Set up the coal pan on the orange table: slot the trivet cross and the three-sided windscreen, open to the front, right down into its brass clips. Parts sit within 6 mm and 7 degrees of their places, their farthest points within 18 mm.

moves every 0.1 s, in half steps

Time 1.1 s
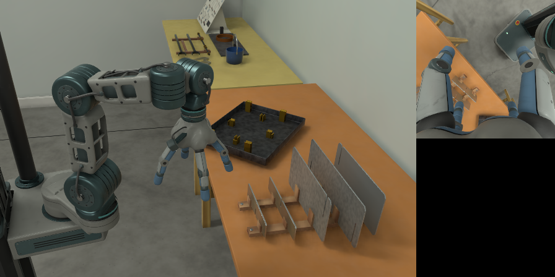C531 R492648459500600500470500595161t500407658i593500658m500593658r407500658e429592460

hold
R500494500e500494500
R500480500e500480500
R500464500e500466500
R500454500e498458502
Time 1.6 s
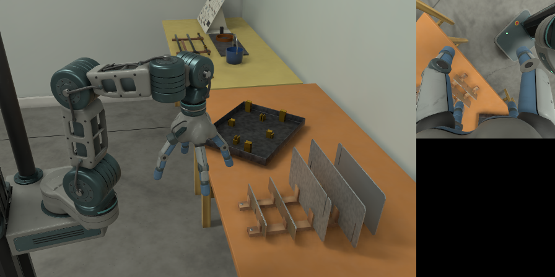C531 R492643459500600500470500595161t500407658i593500658m500593658r407500658e429588460

R500454500e500454500
R500466500e502464498
R500482500e502482498
Re500496500
hold
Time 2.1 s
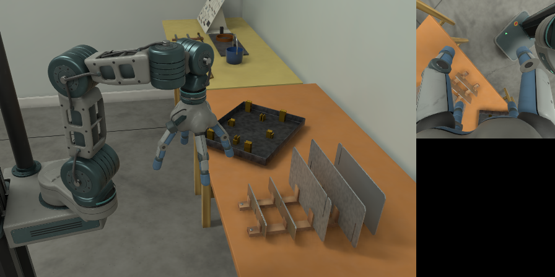C531 R492637459500600500470500595161t500407658i593500658m500593658r407500658e429580460

R500502500
hold
hold
B505500501
B514500503
B525500505
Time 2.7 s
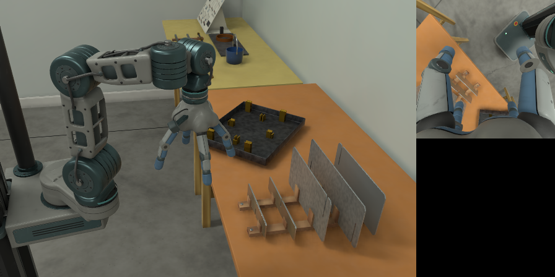C531 R494637460500600500469500595161t500407658i593500658m500593658r407500658e432581461

B535500508
B544500510
B551501511
B557501512
B562501512
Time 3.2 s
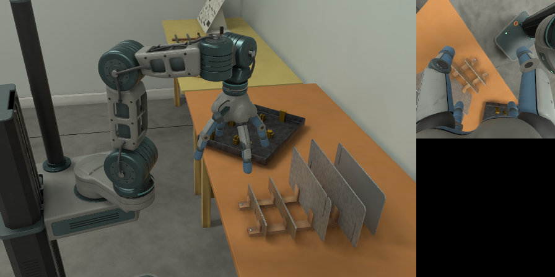C531 R520637473500600500466500594161t500407658i593500658m500593658r407500658e457581471

B565501512
B565501512
B563501512
B560501511
B556501510
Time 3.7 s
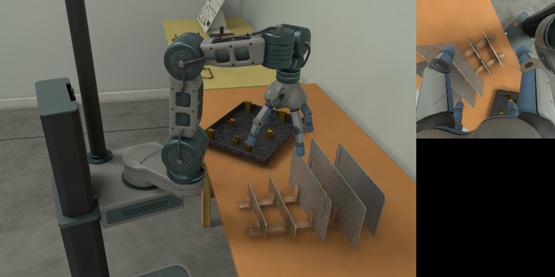C531 R554637492500600500461500592161t500407658i593500658m500593658r407500658e491581487

B550500509
B542500508
B532500507
B522500506
B511500503
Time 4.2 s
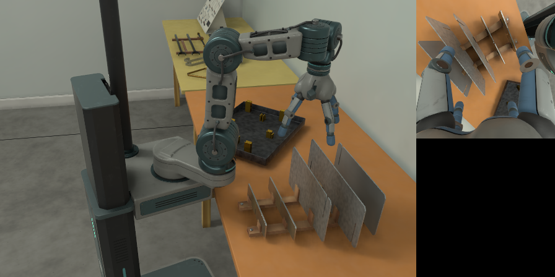C531 R574637503500600500459500591161t500407658i593500658m500593658r407500658e511581497

hold
hold
hold
hold
hold
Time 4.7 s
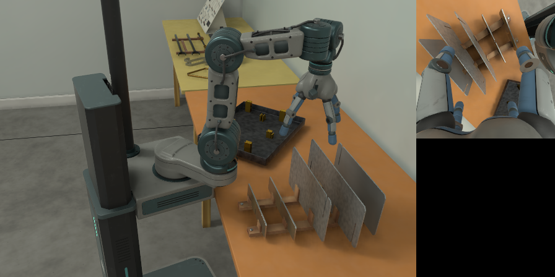C531 R574637504500600500458500591161t500407658i593500658m500593658r407500658e512581497

hold
hold
Re493500518
Re492500534
Re498500538
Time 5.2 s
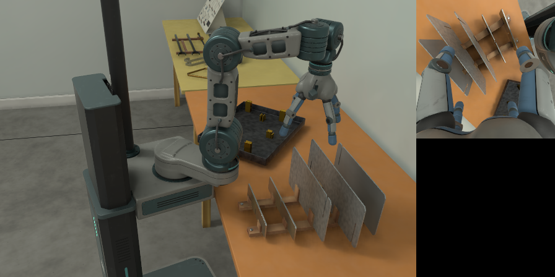C531 R574637504500600500458500591161t500407658i593500658m500593658r407500658e511581501

Re506500536
Re510500537
Re510500537
Re510500539
Re510500539
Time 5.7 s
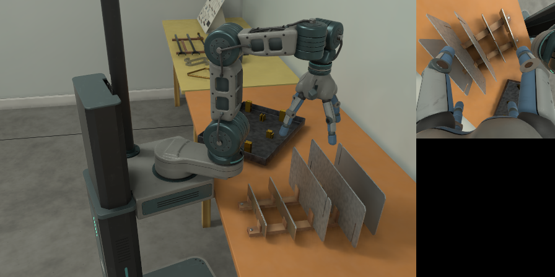C531 R574637504500600500458500591161t500407658i593500658m500593658r407500658e513581510

Re510500539
Re508500540
Re504500540
Re502500538
Re500500536
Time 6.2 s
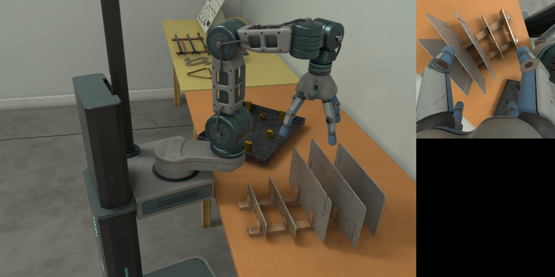C531 R574637504500600500458500591161t500407658i593500658m500593658r407500658e515581520

Re500500534
Re498500534
Re497500532
Re495500530
Re495500528
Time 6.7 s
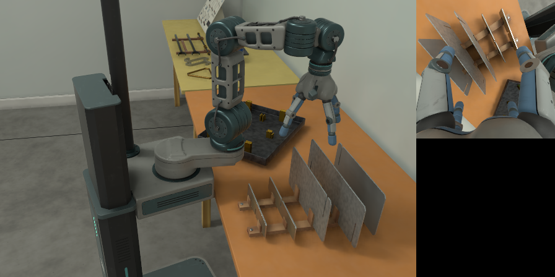C531 R574637504500600500458499591161t500407658i593500658m500593658r407500658e514581529

Re495500524
Re493500522
Re493500522
Rt500503500i497500500m500497500r503500500
R502498500500504500500t500512500i488500500m500488500r512500500e482502499
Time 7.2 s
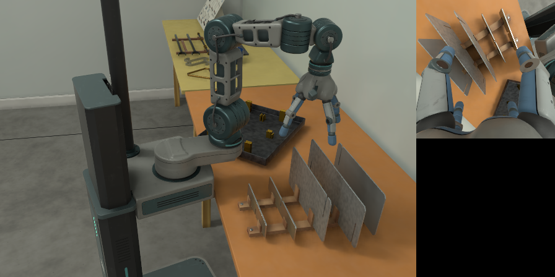C531 R574637504500600500458500591161t500407658i593500658m500593658r407500658e513581534

R496504494500510500500e463504476
R486514489500518500500t500511500i489500500m500489500r511500500e459506472
R481520485498526500500t500511499i490500499m500490499r510500499e471506487
R479528483498536500500t500511500i489500500m500489500r511500500
R475536481500542500500t500511500i489500500m500489500r511500500
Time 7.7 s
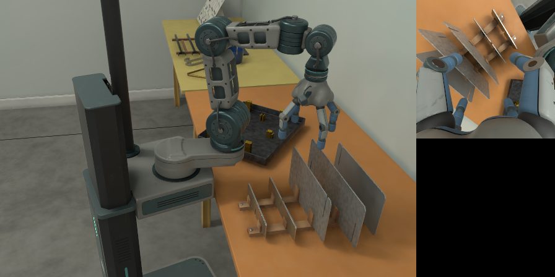C531 R571642501500600500477500597131t500426657i576500658m500576658r424500658e506582531

R471542475500548500500t500512500i489500500m500489500r511500500
R471542475500550500500t500512500i489500500m500489500r511500500
R471544475498550500500t500511500i489500500m500489500r511500500
R471544475498548500500t500512500i489500500m500489500r511500500
R471550477500546500500t500512500i489500500m500489500r511500500
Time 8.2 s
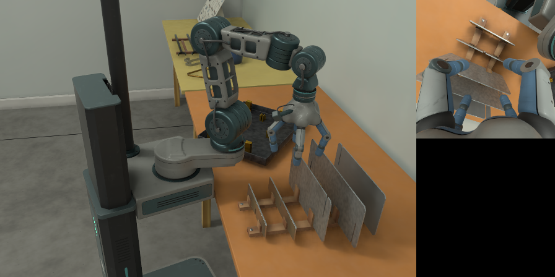C531 R563654494500600500521500598098t500443658i560500658m500560658r440500658e503582534

R473556479500544500500t500512500i488500500m500488500r512500500
R477566481500540500500t500512500i488500500m500488500r512500500
R481574483500534500500t500512500i488500500m500488500r512500500
R485580487498526500500t500513500i487500500m500487500r513500500
R488580489498518500500t500512500i487500500m500487500r513500500
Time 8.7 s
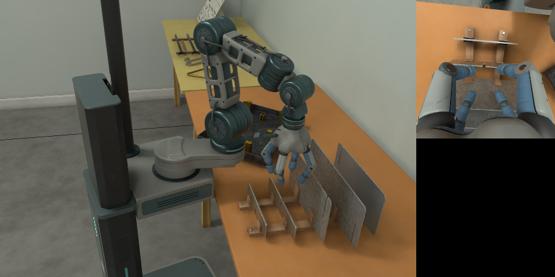C531 R558672489500600500553500585063t500462658i543500658m500543658r457500658e506582533

R494572494498512500500t500506500i487500500m500487500r513500500e531492485
R496560498t500504500i494500500m500494500r506500500e535492488
R498542500500502500500i494500500m500494500r506500500e526496491
R500526500t500505499i495500498m500495498r505500498e518498495
R500514500t500501500i497500500m500497500r503500500
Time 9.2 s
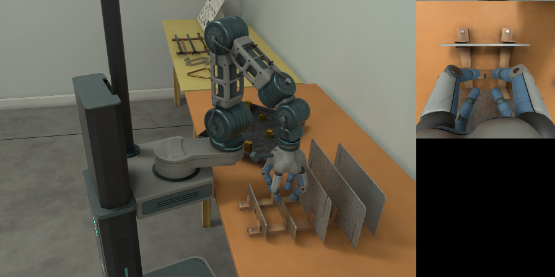C531 R557686489500600500558500581042t500470658i531500658m500531658r469500658e514581530

Ri499500500m500499500r501500500
hold
Rt500499500
Rt500504500i496500500m500496500r504500500
R500508500t500505500i495500500m500495500r505500500
R502520500t500505500i494500500m500494500r506500500
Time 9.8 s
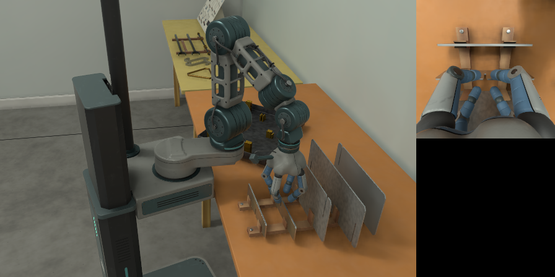C531 R557688489500600500558500581034t500474658i527500658m500527658r473500658e514580529

R502530498t500505500i494500500m500494500r506500500e525500489
R502534498t500505500i494500500m500494500r506500500e529502489
R500530500t500505500i494500500m500494500r506500500e522502491
R500522500t500506500i494500500m500494500r506500500e514502493
R500512500t500506500i494500500m500494500r506500500e508500498
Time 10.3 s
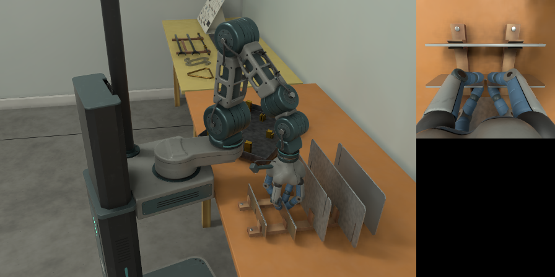C531 R557696488500600500558500581018t500482658i518500658m500518658r482500658e520581526

Rt500506500i494500500m500494500r506500500e502500500
Rt500506500i494500500m500494500r506500500
Rt500504500i494500500m500494500r506500500
Rt500504498i494500497m500494497r505500497
Rt500515491i477500486m500478486r522500486
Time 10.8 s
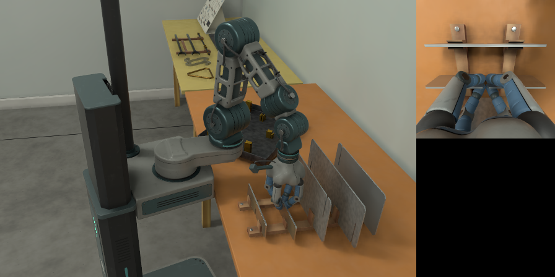C531 R557696488500600500558500581008t500486658i514500658m500513658r486500658e521581526

Rt500525482i463500471m500464471r536500471
Rt500529478i459500464m500459464r541500464
Rt500524483i464500471m500464471r536500472
Rt500519488i471500479m500471479r529500479
R500498500
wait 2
R500496500
hold
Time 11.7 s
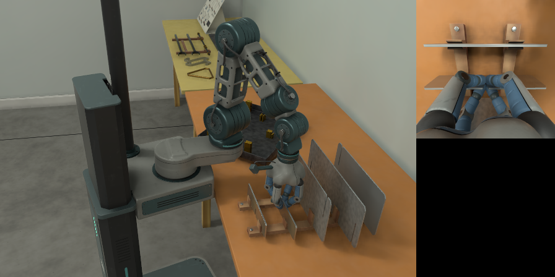C531 R557696488500600500558500581004t500489656i511500657m500511657r489500656e521581526

hold
hold
R500486500
R500470504e487498527
R499448512498502500500e478498547
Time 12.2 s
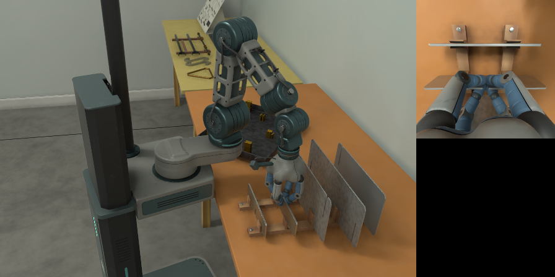C531 R557692489500600500558500581004t500489656i511500657m500511657r489500656e519581529

R497432524500504500500t500520487i469500476m500469476r531500477e465498558
R496420546500508500500t500523485i465500472m500465472r534500473
R493422568500512500500t500525483i462500468m500462468r538500469
R492434590500516500500t500526481i461500466m500460466r539500467
R489448602500518500500
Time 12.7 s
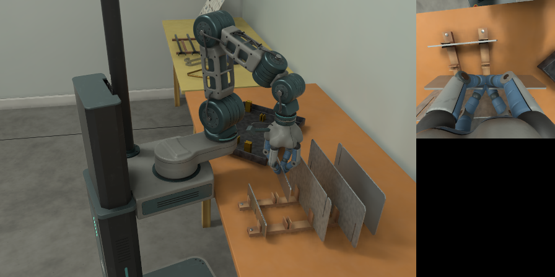C531 R555673506501600499566500575003t500489656i511500656m500511657r489500656e505581547

R489462608502518502500
R489472612502520502500
R489482614502520500500
R489488616502520500500
R489492616502520500500
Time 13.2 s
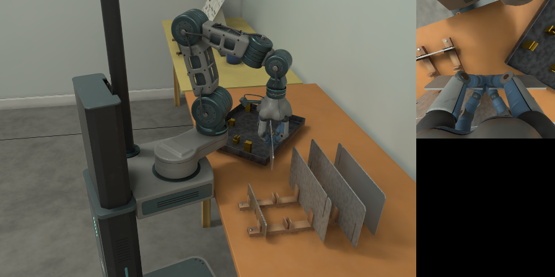C531 R552667535500600499579500562003t500489656i511500656m500511657r489500656e488583558

R489496614500518500500
R489498614502518500500
R489500616502520500500
R491504616502520500500
R491506616502520500500
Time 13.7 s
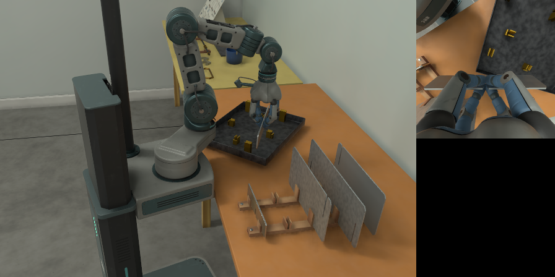C531 R549668566500600499588501547003t500489656i511500656m500511657r489500656e481582557

R489508616502520500500
R489512614502520498500
R489516614502520498500
R489518614502518500500
R491524610502518500500
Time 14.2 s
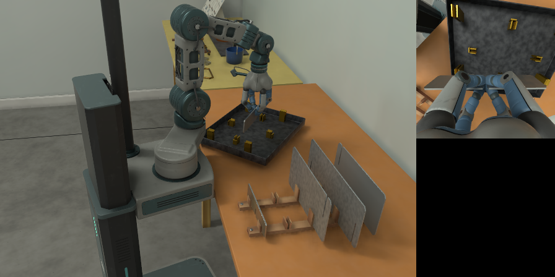C531 R546672596500600499595500530003t500489656i511500656m500511657r489500656e486581562

R491532604502518500500
R492540584502514500500
R495544560502510500500
R498538534t500525483i461500466
R499528514502502498500
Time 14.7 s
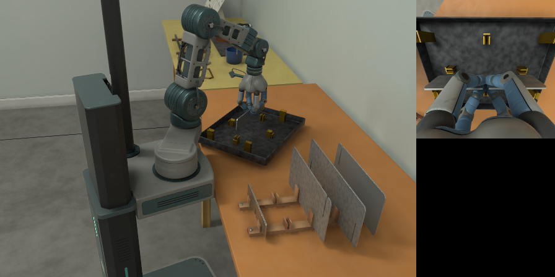C531 R545682613500600499598501521003t500489656i511500656m500511657r489500656e495583573

R500514502
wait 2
R500498500
hold
R500500500
hold
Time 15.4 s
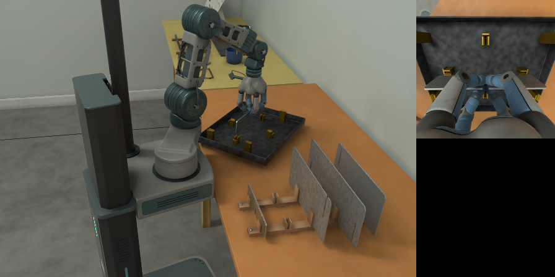C531 R545683613500600500598500520003t500489656i511500656m500511657r489500656e495583574

hold
hold
R500510500
R500520498m500460465
R500522498502500498500
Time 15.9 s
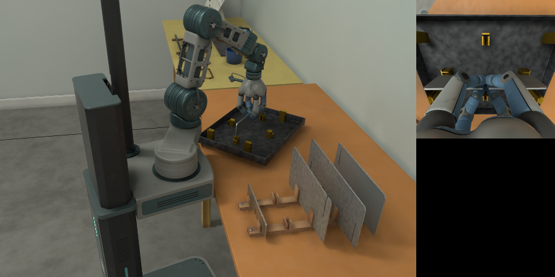C531 R545687613500600500598500520003t500489656i511500656m500511657r489500656e496583574

R500518500
R498518500
R500520500
R500522500
R498524500
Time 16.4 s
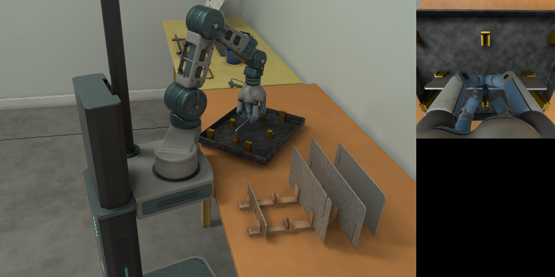C531 R545692613501600501598499520003t500489656i511500656m500511656r489500656e498584576

R500524500
R500522500
R500520500
R500520500
R500522500t500527481m500461466r539500467
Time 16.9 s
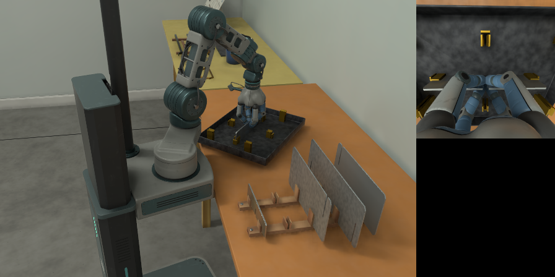C531 R545695613502600501598498520003t500489656i511500656m500511656r489500656e500585577

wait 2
R500512500t500514492i478500486m500478486r522500486
R500502500t500499500i500500501m500499500r500500499
R500500500t500498500i502500500m500502500r498500500
R500500500t500496500i504500500m500504500r496500500e496502506
R500490500t500490500i511500499m500511499r490500500
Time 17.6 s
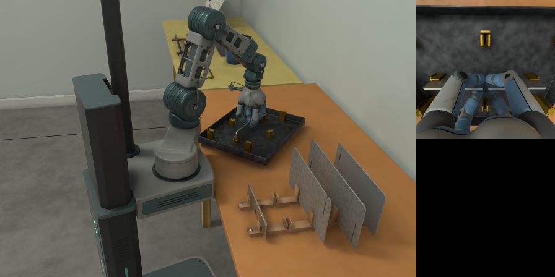C531 R545695613501600501598499520011t500485656i515500657m500515657r485500657e500585577

R500474498t500487500i513500499m500513499r487500500
R500454496t500490501i511500500m500512500r488500500
R503442488t500496501i505500501m500505501r494500501
R504442462500494502500r499500501
R509452434498490502500
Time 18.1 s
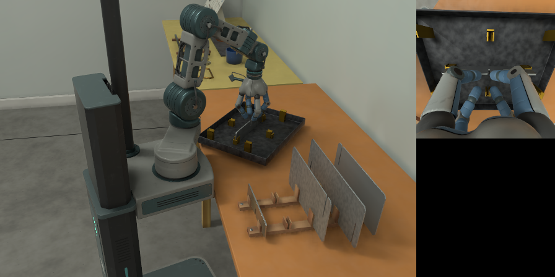C531 R545682607501600501597499523033t500475657i526500657m500526657r474500657e494582572

R510466408498486500500
R509476396500484500500
R509484390500482502500
R509490386498482502500
R505496386498482500500
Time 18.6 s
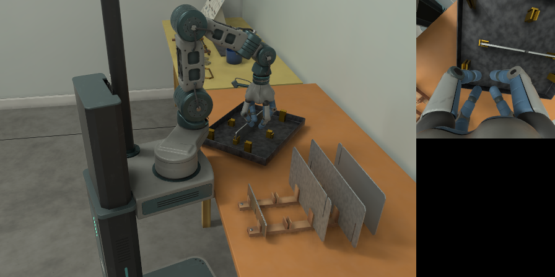C531 R548677579501600501593499538032t500475657i526500658m500526657r474500658e486580560

R503498388498482500500
R503502388498482500500e488504501
R501504388498482502500e499502516
R497504388498482502500e509498518
R497504388496482500500e521496513
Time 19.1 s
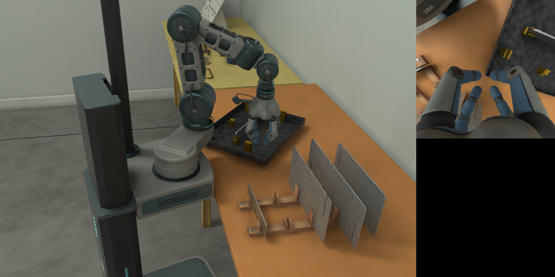C531 R548677549501600501585499553032t500475657i526500658m500526657r474500658e483581561

R497506386496484500500
R493508388498484500500
R493508386498482500500
R491506385498482502500
R489506387498482502500
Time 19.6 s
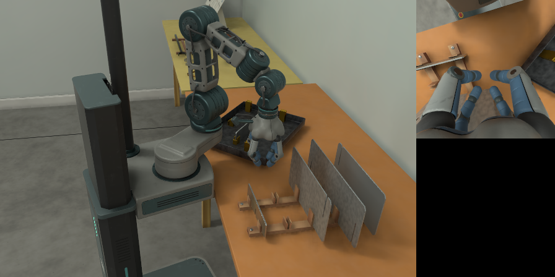C531 R546679519500600501575499566032t500475657i526500658m500526657r474500658e494581560

R487508389498482500500
R485510389498482500500
R483510389498482500500
R483510391498484500500
R483512397498484500500
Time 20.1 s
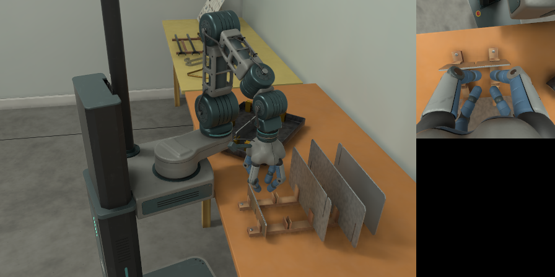C531 R541682490500600501564499577032t500475657i526500658m500526657r474500658e509580546

R484514411498486502500e529508435
R487516431498488502500
R490520461
R497520484498498500500
R500514498
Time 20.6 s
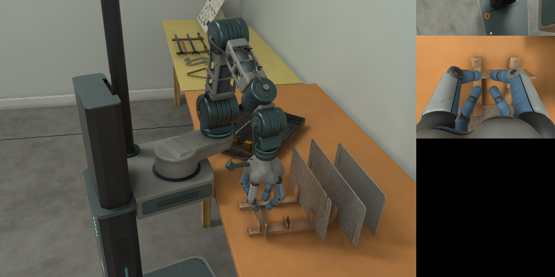C531 R539686478500600501558500582032t500475657i526500658m500526657r474500658e515582533

R500504502
hold
hold
R500510500t500505500i495500500m500495500r505500500
R500520500
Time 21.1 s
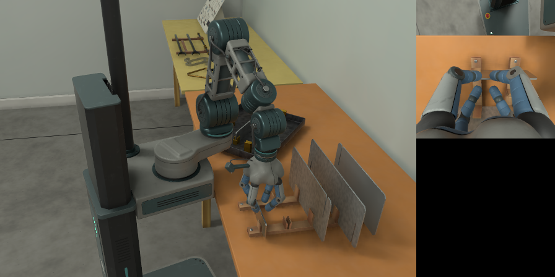C531 R539688478500600500558500581028t500477657i524500658m500524657r476500658e515582533

R500530500i495500500m500495500r506500500
R500530500t500505500i495500500m500495500r506500500
R500526500t500505500i495500500m500495500r506500500
R500518500t500505500i495500500m500495500r506500500
Rt500505500i495500500m500495500r506500500
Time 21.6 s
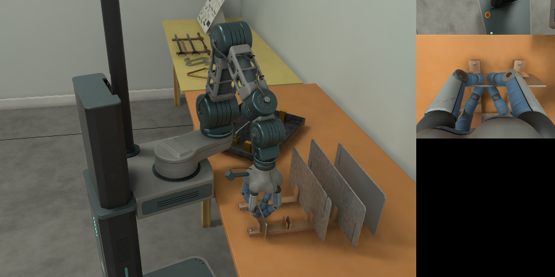C531 R539695478500600500558500581014t500484657i517500658m500517658r484500658e517583529

R500502500t500505500i495500500m500495500r506500500
Rt500501500i495500500m500495500r501500500
Rt500499500i499500500m500497500
Rt500512493i483500490m500483490r519500489
Rt500523486i468500477m500469478r535500476
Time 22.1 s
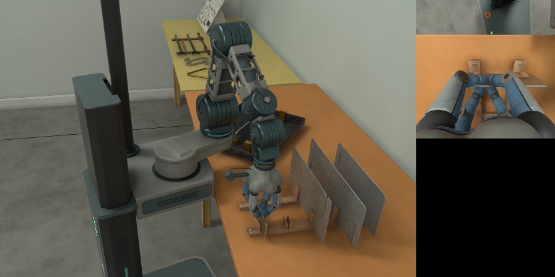C531 R539695478500600500558500581006t500487657i513500657m500512657r488500657e517583529

Rt500530478i458500464m500459464r543500463
Rt500528480i460500466m500461466r541500464
R500496500r541500465
R500486500m500462467
R500474500
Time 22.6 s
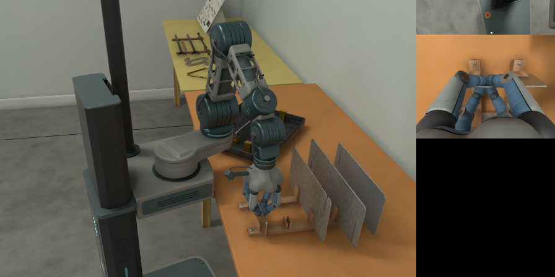C531 R539693478500600500558500581003t500489656i511500656m500511656r489500657e516583529

R502458504
R503444514500498500500
R508444540500492500500
R513452567500488500500
R518464589502484500500
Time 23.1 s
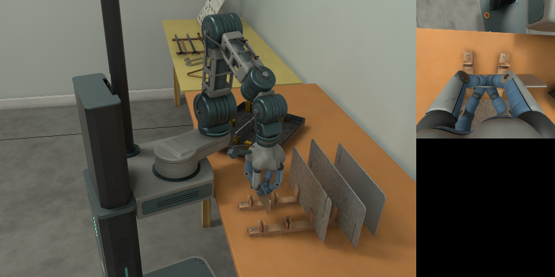C531 R541680488500600499553501585003t500489656i511500656m500511656r489500657e511581542

R520472599502482500500
R517478603502480500500
R517482605502480500500
R517486607502480500500
R515488607502480500500
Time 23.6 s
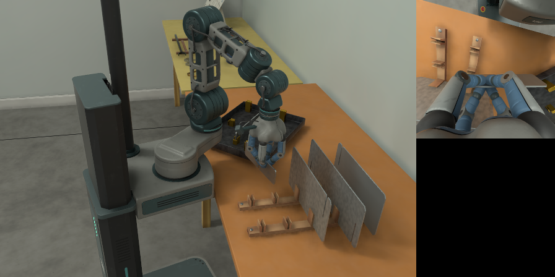C531 R546676516500600499537501593003t500489656i511500656m500511656r489500657e497580558

R513490607502480500500
R513492607502480500500
R513492607502482500500
R511494607502482500500t500526482i461499467r540499465
R511494607502480500500
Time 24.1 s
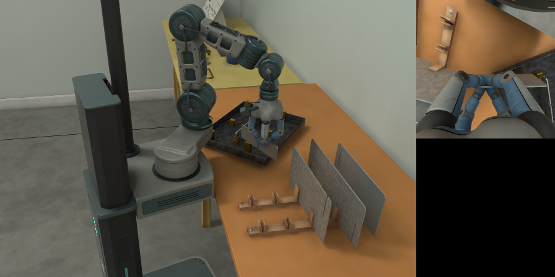C531 R549674545500600499520501598003t500489656i511500656m500511656r489500657e485581562

R509494609502480500500
R509494609502480500500
R507496606502480500500
R507496606502480500500
R505496606502480500500
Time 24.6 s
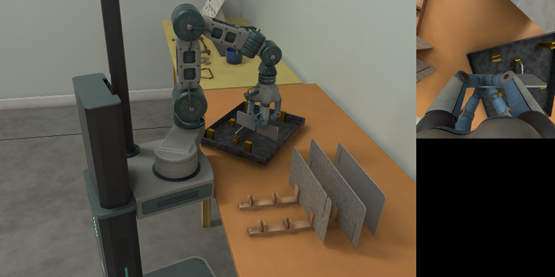C531 R551673574500600499501501600003t500489656i511500656m500511656r489500657e485580562

R503496608502480498500
R503498608502480498500
R501500604502482500500
R502502598502482500500e526510535
R500506582502486500500e523512533
